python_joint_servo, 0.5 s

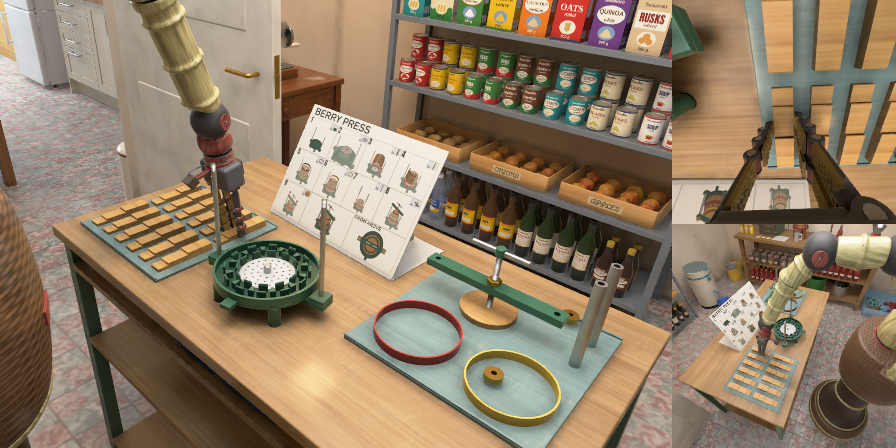R joints -34 46 36 73 -7 14 17, 581 355 34, 16 7 -98, -39 92 0, 28. Torso joints 393. Base. Camera 314 -773 678, 37 79 -48, 91 -40 4
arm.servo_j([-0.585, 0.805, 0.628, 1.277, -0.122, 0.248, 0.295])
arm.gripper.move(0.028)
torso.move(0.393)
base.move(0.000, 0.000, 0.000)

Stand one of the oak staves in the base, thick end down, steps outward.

arm.servo_j([-0.602, 0.783, 0.600, 1.276, -0.197, 0.366, 0.310])
arm.gripper.move(0.018)
